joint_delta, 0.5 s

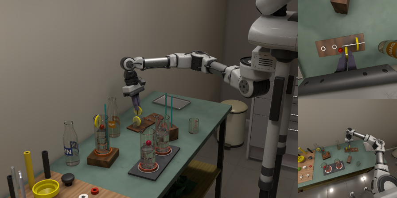R joints 34 92 -88 80 -77 100 -126, 781 68 943, -24 4 -97, 13 99 1, 6. Torso joints 652. Base. Camera -78 1536 1701, 44 -81 -39, -88 -47 -1

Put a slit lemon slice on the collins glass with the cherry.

R477594530563610512621502 B500500500
